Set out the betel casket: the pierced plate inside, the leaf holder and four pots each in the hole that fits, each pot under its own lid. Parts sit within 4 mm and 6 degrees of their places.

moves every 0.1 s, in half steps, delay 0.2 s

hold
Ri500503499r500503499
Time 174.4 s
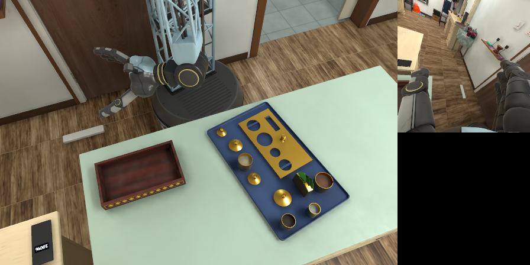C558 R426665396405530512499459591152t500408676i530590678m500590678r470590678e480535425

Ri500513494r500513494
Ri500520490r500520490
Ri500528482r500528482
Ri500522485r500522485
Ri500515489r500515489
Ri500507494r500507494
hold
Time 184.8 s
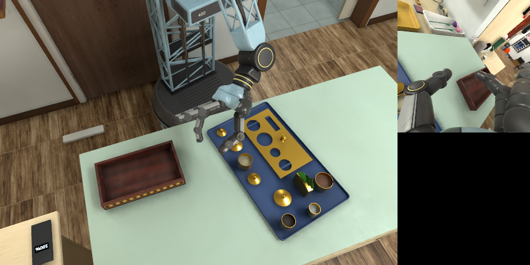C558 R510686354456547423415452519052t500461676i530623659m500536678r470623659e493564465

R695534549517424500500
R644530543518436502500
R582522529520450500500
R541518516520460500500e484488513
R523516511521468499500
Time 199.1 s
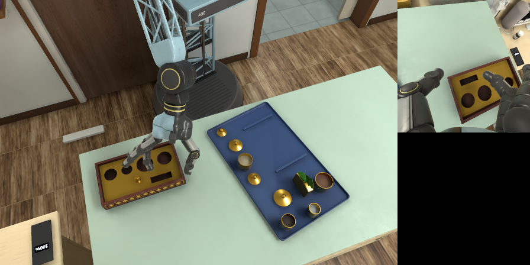C558 R473701342487582444401486502092t500441676i530624657m500557678r470622660e454571466

R564500496501460499500
R564500496501460499500
R562500498500460497500
R562502498500460497500
R561500496501460499500
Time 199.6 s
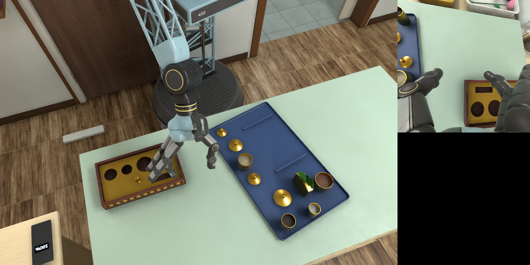C558 R491701341507582443406486468095t500440676i530625657m500558678r470622659e446577465

R561500496501460499500
R561500496501460499500
R561502496501460499500
R562502495501460499500
R559502495501460499500
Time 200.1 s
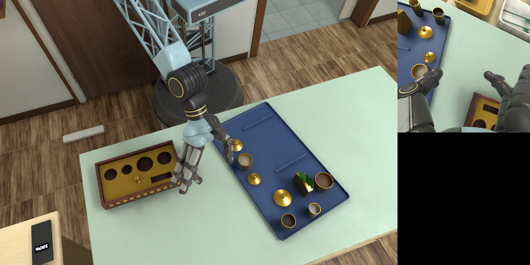C558 R506701341526583450423487438095t500440676i530625657m500558678r470622659e432592461

R561500496501460499500
R564500496501460499500
R565500495501460499500
R565500495501460499500
R565500495501460499500
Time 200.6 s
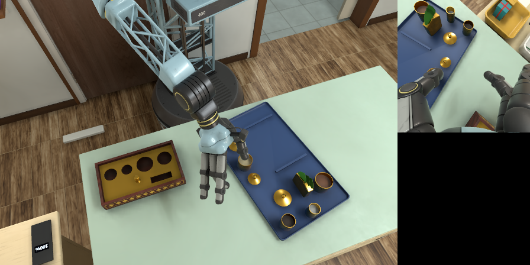C558 R522701340541583463448488415095t500440676i530625657m500558678r470622659e426612453

R567500493500460500500
R568500495500462500500
R571500495500462500500
R574500495501462499500
R575500493500460500500
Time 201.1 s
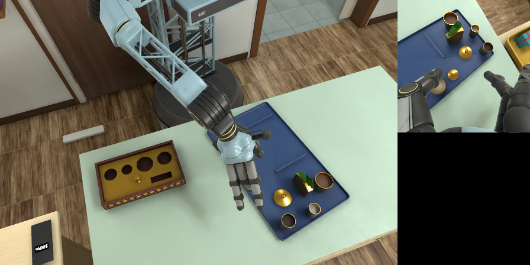C558 R539702338552583480481488403095t500440676i530625657m500558678r470622659e432629442

R579500495501460501500e588530455
R583500493501460501500
R591502492500462500500
R592504494500462500500
R585506495500468500500
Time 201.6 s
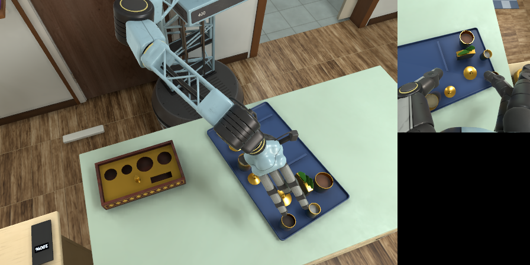C558 R558702337555584500515490402095t500440676i530625657m500558678r470622659e452640431

R572510496499474501500
R542510497499486501500
hold
R500500500
hold
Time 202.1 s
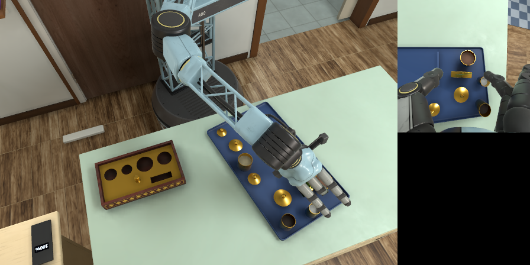C558 R577704336553584514540490409095t500440676i530625657m500558678r470622659e477646423

hold
hold
R499522499t500503500m500498500r500502498
R497548497500502500500t500506500m500495500
R497570497
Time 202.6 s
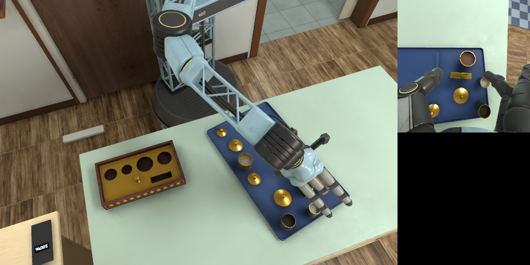C558 R577704336553584514540490409095t500440676i530625657m500558678r470622659e477646423

R499568499m500495500r500503497
R500558500m500496500
R500544500t500503500
R500524500t500504500i500499501m500493500r500503497
Rt500501500i500499500m500499500r500504496
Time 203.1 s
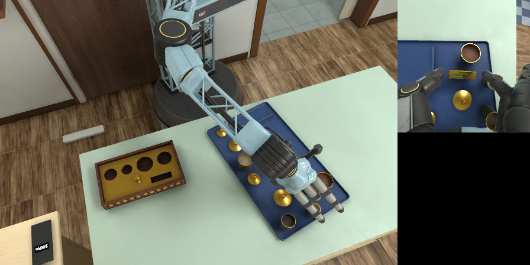C558 R577718336553584513539490409084t500445676i530625657m500552678r470621660e477654423

R500498500t500501500r500505496
Ri500501499
Ri500505496
Rt500503500i500505496m500496500
Rt500505500m500495500
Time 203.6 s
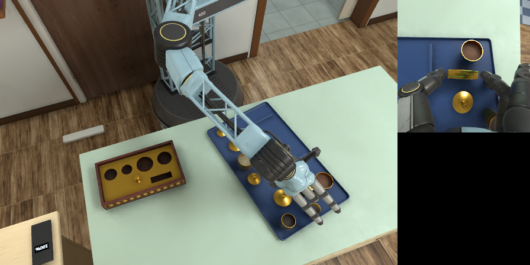C558 R576721336553584513539490409079t500447676i530620661m500550678r470623658e476656423

Rm500495500
Rt500505500m500495500
Rt500505500m500495500
Rt500505500m500495500
Rt500501500m500499500r500499500
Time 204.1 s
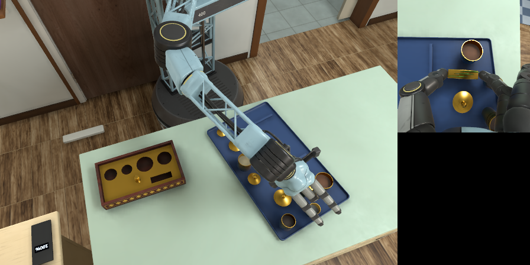C558 R576721336553584513539490409070t500451676i530624658m500545678r470625657e476656423

Rt500505499i500499500m500492498r500497503
Rt500509498i500496504m500485497r500493506
Rt500512498i500492506m500481496r500493506
R496486501i500492506r500492506
R491464503t500513498i500492506m500481496r500492506
R472442503501506499500i500492505r500492506
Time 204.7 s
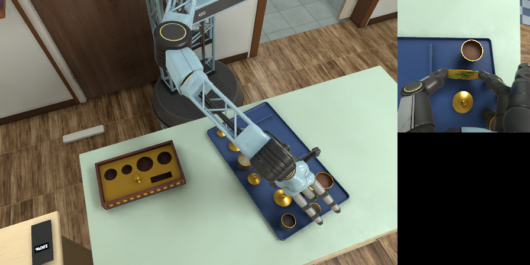C558 R576721336553584513539490409065t500454676i530618663m500542678r470620661e476656423

R445432507500516497500i500492505r500492505e424454516
R414440509501526496500i500493504m500481497r500492505e388450529
R395454513503534494500i500492505r500492505
R392478513503538494500i500493504r500492505
R397488512501538493500i500494503r500492504
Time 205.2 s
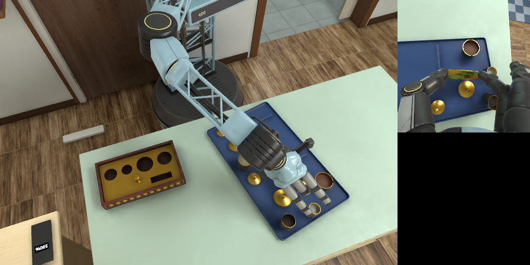C558 R566708337555583508530489405064t500454676i530606671m500542678r470608670e463647426

R401494513501538493500
R407498514501538493500
R411500512501540493500i500497501r500496502
R414500512501540493500
R416500512501538493500
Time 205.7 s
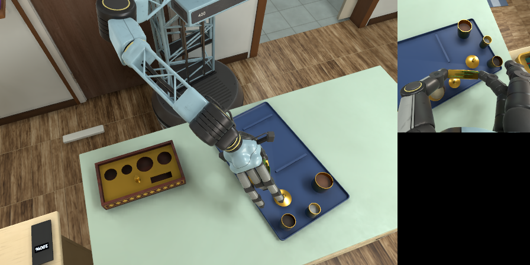C558 R541705340559580489496490401064t500454676i530598675m500542678r470598675e432640440

R416500512499538493500e433456560
R416500512497538494500
R419500512497538494500
R419500512497538494500
R418500511497540494500
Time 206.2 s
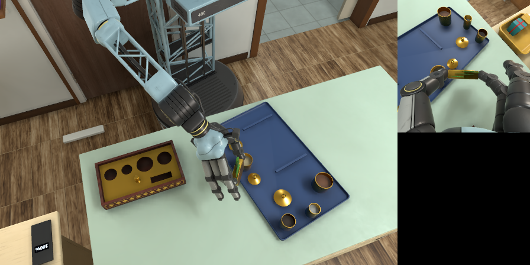C558 R520705342556576469462490408064t500454676i530595676m500542678r470595677e414630455

R418498511497540494500
R421500511497538497500e508398548
R424500511497536497500e522396540
R431498509497532497500e532402533
R435500508497528497500e545406523
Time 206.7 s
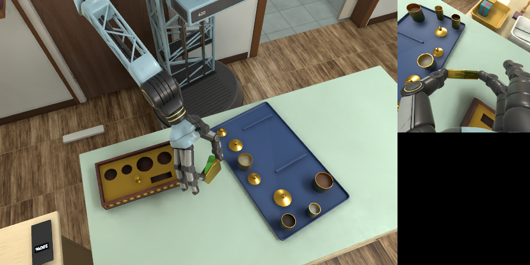C558 R500705345546573449433491426064t500454676i530595676m500542678r470594677e408612469

R442500507496526499500e566400513
R448500507497522500500e590396503
R450500507499520499500e612398497
R449500505499520499500e617410491
R436502509499524499500e617418488
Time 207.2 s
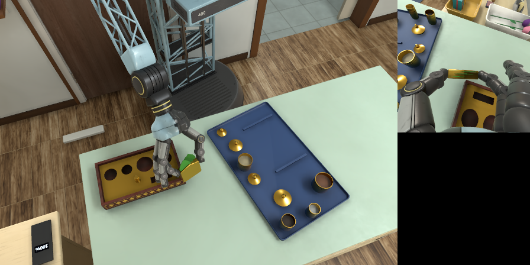C558 R484706347534570438417491445064t500454676i530595676m500542678r470594677e421588474

R418500511496530499500e609432491
R414510509494532500500e586458485
R424520505496526501500e571478481
R455520505499516501500e550492479
R477514503e528498486
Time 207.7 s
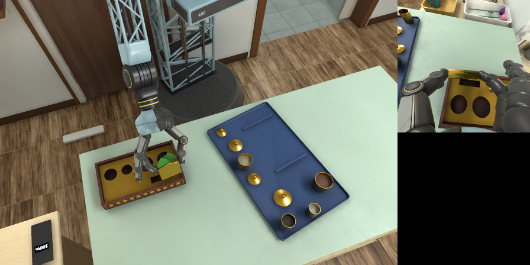C558 R466707349522568430407492464064t500454676i530595676m500542678r470594677e444571472

Re516500493
Re507500496
hold
R503500500500502500500
hold
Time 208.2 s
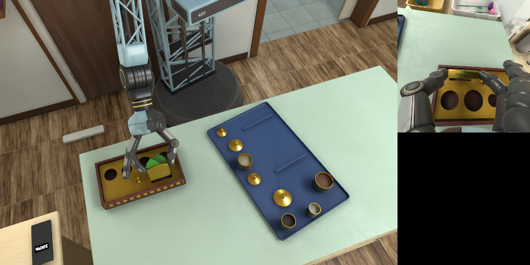C558 R460710349516567428405491470064t500454676i530595676m500542678r470594677e450571469

hold
R500514503e501508493
R500526503e504512484
R500530503e506514483
R500516500e504508487
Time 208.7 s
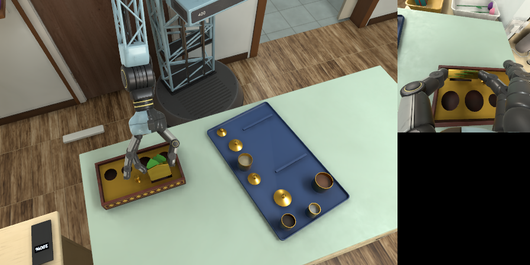C558 R460710349516567428405491471064t500454676i530595676m500542678r470594677e452571468

R500508506e503504494
R499506507501502501500
R500508503510502504500
R506512492521500507500
R507516482532500510500
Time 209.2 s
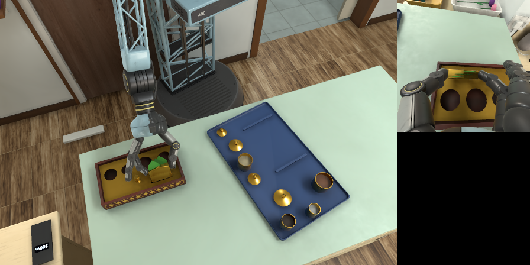C558 R460715350515567428405491471064t500454676i530595676m500542678r470594677e453573466

R506518480534500512500e426542500
R504514484527500510500e441540497
R504512493517500506500e465530493
Re484516496
R500504500503500500500e494506497
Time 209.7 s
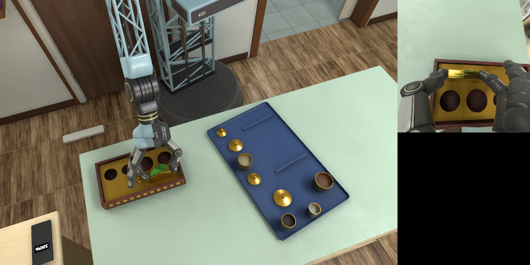C558 R461719347509583445405490470064t500454676i530595676m500542678r470594677e443579465

Re499504499
R500504500
hold
Rt500507499i500499500m500489498
Rt500501500i500499500m500499500
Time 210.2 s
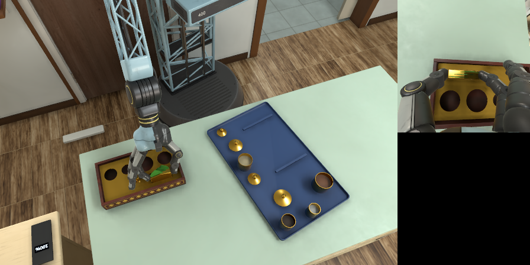C558 R461720347508585448405490469065t500454676i530595676m500543678r470594677e441580465

Rt500499500i500501500m500501500
R500502500i500501500
Rt500499500
Rt500498500m500501500
R500496500t500495500m500504500
R500490500t500491500i500514492m500509500r500515492
R500472500t500494500i500517490m500507500r500520488
R500446500t500497500i500517490m500504500r500521487
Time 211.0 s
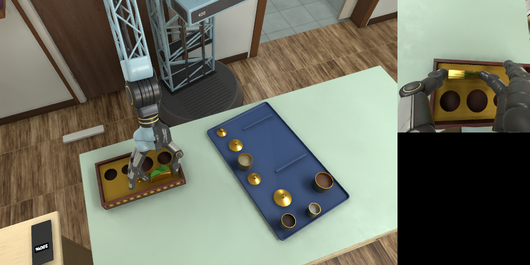C558 R461720347509585448405491469071t500451676i530596676m500545678r470594677e441581465

R513426496i500515490r500516489e491474531
R535422488499500499500i500512491r500512491e510470524
R567440476i500509492r500507494e533476502
R588468467497500497500i500506495r500503497e555486479
R601490462496500496500r500503497
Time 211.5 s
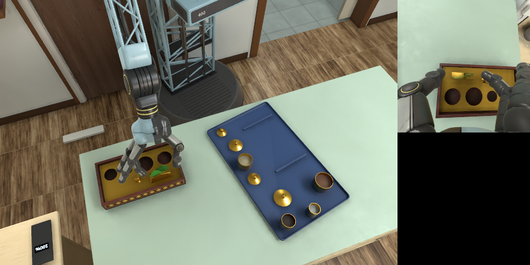C558 R464707346509585447405491470083t500445676i530619662m500552678r470621660e440576470

R606500460494500497500r500505496
R605500461494502497500
R606500463494502497500r500503497
R605498461493502496500
R604498460493500496500e596502467
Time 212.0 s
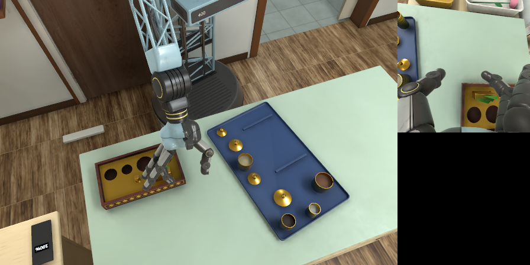C558 R488703336511583445405492470082t500446676i530625657m500552678r470624658e456574462

R606500460493500496500e599506470
R606500460493502499500e598508471
R605500461493502499500e595512474
R605498461492502497500
R605500461493502496500
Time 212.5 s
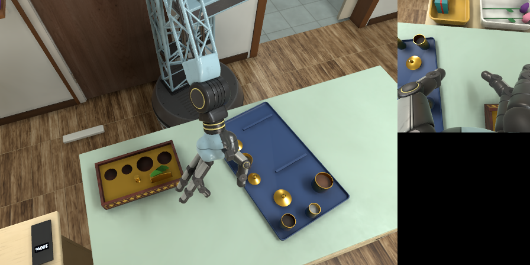C558 R514703326513579441404494471082t500446676i530625657m500552678r470625657e478576454

R605498461493502496500
R602500461494502497500
R605500461493500499500
R602508464494500497500e585536481
R592526465494500497500e588544481
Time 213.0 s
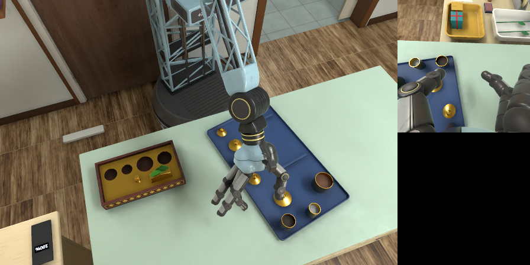C558 R540703316515576437404496473082t500446676i530625657m500552678r470625657e498582448

R569546474e578548479
R535562485e562542483
R509554494497502500500e544528490
R499532501
hold
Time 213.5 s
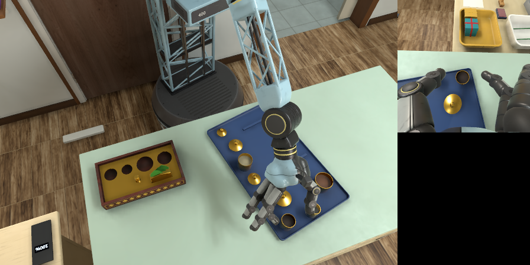C558 R560711308516574435404496473082t500446676i530625657m500552678r470625657e516593442

hold
hold
R497508500t500502500m500499500
R496512501t500505500m500495500
R496518501t500508500m500492500
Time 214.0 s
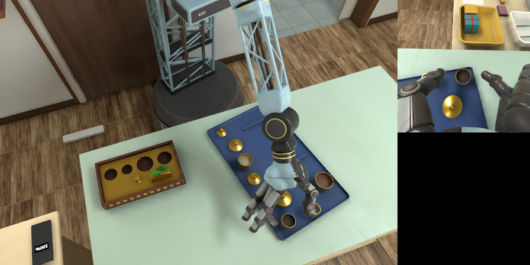C558 R560715308515573434404496474082t500446676i530625657m500552678r470625657e519594442

R499518501t500511500m500489500
R499520501t500512500m500488500
R500518500t500501500m500498500
R500516500t500505500i500498502m500492499r500497503
R500512500t500502500i500500499m500498500r500501500
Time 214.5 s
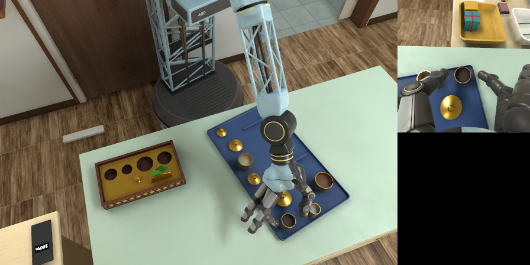C558 R559719308515573434404496474062t500456676i530625657m500541678r470625657e521596441

R500510500t500505500m500496500
R499508499t500502500i500501499m500498500r500501499
R500506500t500506499i500501499m500490498r500498502
Rt500502500i500504496m500499500r500500499
Rt500504499i500503497m500496499r500500499
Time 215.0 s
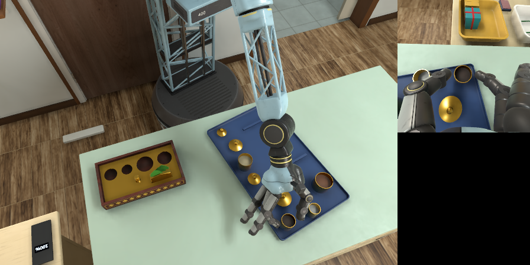C558 R560722308515573434404496474053t500460676i530621660m500536678r470624657e522598440

Rt500500501i500505496m500505501r500502498
Rr500505496
Rt500502501i500504496m500498501r500505496
Rt500505500
Rt500506500
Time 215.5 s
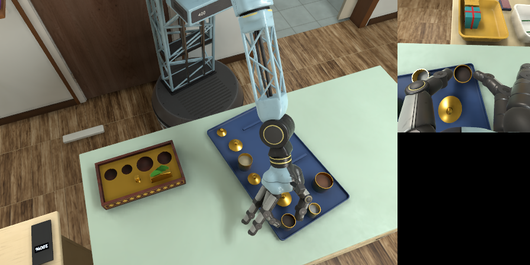C558 R559723308515573434404496474048t500463676i530623658m500534678r470621660e523598440

Rt500506500m500495500
Rt500506500m500495500
Rt500501500m500499500
Rt500505498i500498502m500494498r500500499
Rt500509497i500494505m500487496r500497503
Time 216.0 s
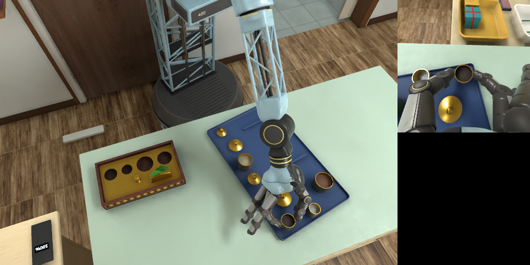C558 R560723308515573434404496474038t500468676i530624657m500530679r470623658e523598440

Rt500512496i500493506m500481494r500493506
Ri500492506r500492506
R499486501t500512497i500492506r500491507
R499462501i500492506r500493505
R490430504i500492505r500493505
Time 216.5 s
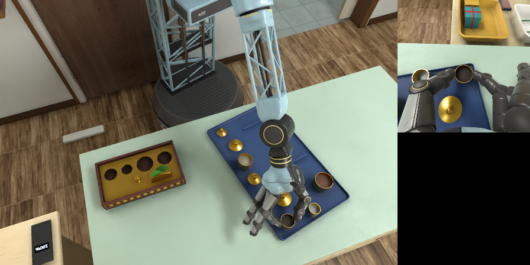C558 R559723308515573434404496474035t500469676i530617663m500528678r470615665e523598440

R477406506i500492505r500496503
R460400511500504500500i500492505r500496502e446438531
R443406517500510500500i500492505r500499500
R426426525501512499500i500492505
R408444526501514499500i500492504
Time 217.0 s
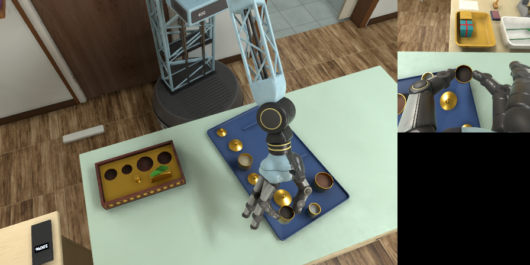C558 R554704310514573433403496476035t500470676i530605671m500528678r470606671e514588445

R392466528500516500500
R394482532500518500500
R392492533500520500500i500498501
R388498532501520501500
R391500532501520501500
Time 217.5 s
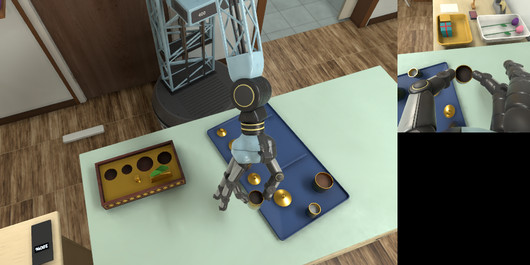C558 R530693317505573432401497489035t500470676i530596676m500528678r470602674e507574455

R391500532501522501500
R391500532500524500500
R391500532500524500500
R394500532501522501500
R391500532501522501500
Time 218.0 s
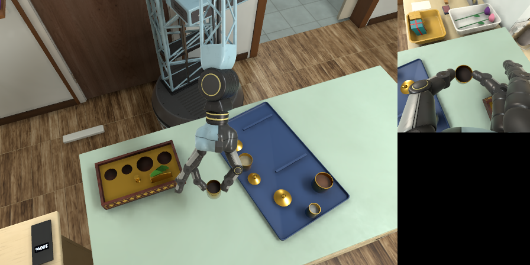C558 R502693325493573432400497507035t500470676i530595676m500528678r470602674e509568461

R391498532501524501500
R394498532501524501500
R392498530500524500500
R389500530500522500500
R391500532501522501500
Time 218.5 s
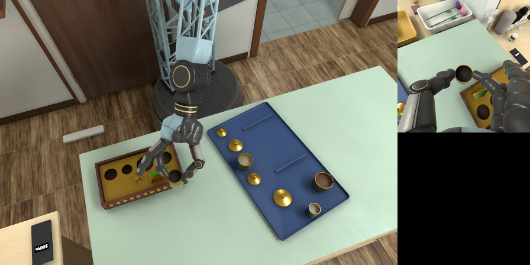C558 R475693334480573435404497527035t500470676i530595676m500528678r470602674e508566464

R391498532500522503500
R388500532500522503500
R392504530500520500500
R391506532500518500500
R391514532500518500500
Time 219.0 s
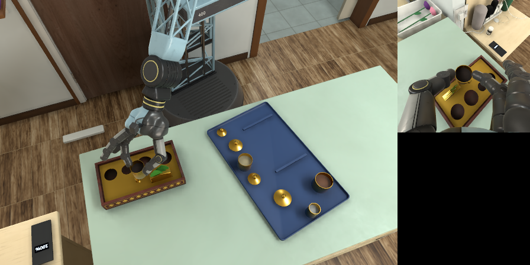C558 R447693342468573440410496544035t500470676i530595676m500528678r470602674e505565464

R402528529501516501500
R409546525501516501500
R432558519500512500500e509546455
R462558510499510501500e522548456
R484540504e524536468
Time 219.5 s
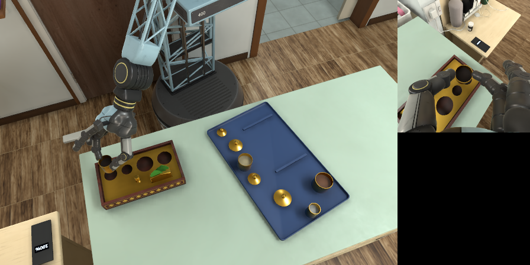C558 R422700349460574446417496556035t500470676i530595676m500528678r470602674e497569459

R494522503e520522480
Re513512490
hold
R501498501
hold
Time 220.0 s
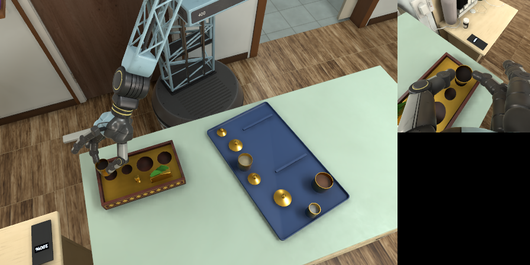C558 R418708350457573447419496559035t500470676i530595676m500528678r470602674e500576452

hold
hold
R504524499
R506548500e526538469
R506552500e528542469
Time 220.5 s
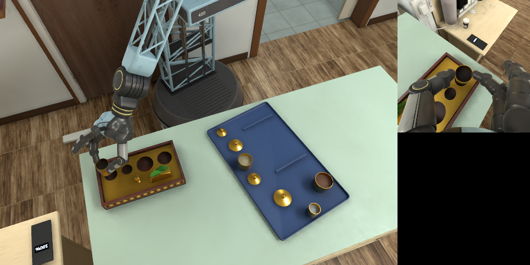C558 R418708350457573447419496559035t500470676i530595676m500528678r470602674e501577452

R500534500e523532478
R499526501e519528482
R500528500e517528480
R503530500e514526483
R500520500e510520487
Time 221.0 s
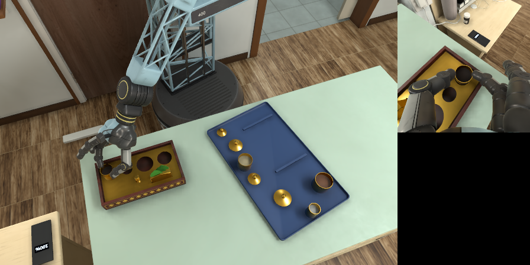C558 R419718350458573447419496559035t500470676i530595676m500528678r470602674e506585446

R499512501e507512493
R500504500e504506496
Re501502499
Re500502500
Re500502500
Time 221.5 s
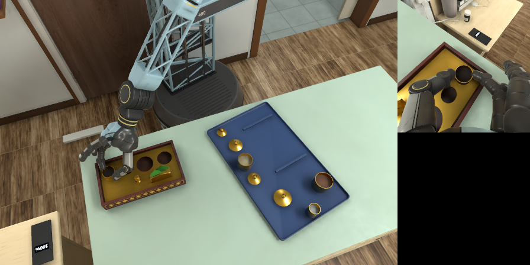C558 R419721350457573447419496559035t500470676i530595676m500528678r470602674e508589444

Re499502499
Re499500499
Re499502499
R500502500501500499500t500506499m500490498r500503498e499502499
Rt500501500m500499500r500501500e499500499
